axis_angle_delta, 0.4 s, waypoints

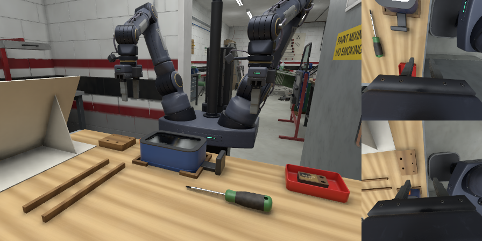R 338 -228 1065, 0 0 -100, -100 1 0, 60. L 337 232 1064, 0 0 -100, -100 1 0, 40. Base. Camera 982 274 1198, -88 -39 -28, -41 91 1

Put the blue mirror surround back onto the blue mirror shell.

done
